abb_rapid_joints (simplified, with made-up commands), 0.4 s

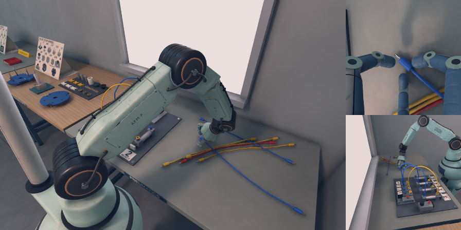R joints 24 47 96 53 45 49, 533 -96 16, 23 47 -85, -37 -77 -53, 31, tips 0 -23 133, 20 12 132, -20 12 133. Torso joints 303. Base. Camera -120 -369 693, 65 46 -60, 57 -82 -1
MoveAbsJ [23.5,46.8,95.5,53.0,44.6,49.4], v10, fine, tool0;
g_MoveTo 30.6;
Set_thumb [0.0,-23.2,132.7];
Set_index [20.4,11.9,132.2];
Set_middle [-19.8,11.7,133.1];
Set_torso [303.5];
Set_base [0.0,0.0,0.0];

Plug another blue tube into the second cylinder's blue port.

MoveAbsJ [23.1,48.8,94.7,54.1,43.7,48.3], v40, fine, tool0;
g_MoveTo 14.7;
Set_thumb [0.0,-14.8,132.8];
Set_index [13.7,7.6,132.2];
Set_middle [-11.5,6.7,132.6];
Set_base [0.0,0.2,0.0];
